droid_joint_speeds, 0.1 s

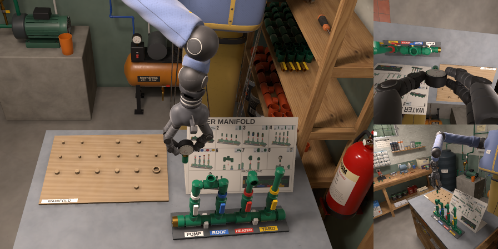R joints 107 19 -116 85 -73 17 -125, 861 -74 1184, -1 -2 -100, 17 -99 2, 43, tips 0 -34 176, 15 31 178, -15 32 178. Torso joints 916. Base. Camera 1747 -43 2092, -73 -3 -68, -8 100 5

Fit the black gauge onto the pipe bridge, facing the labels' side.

[-0.03, -0.32, 0.03, -0.32, 0.00, 0.10, -0.04, 0.82, 0.000, 0.000, 0.000, 0.000, 0.000, 0.000, 0.000, 0.000, 0.000, -0.001, 0.000, 0.000, 0.00]
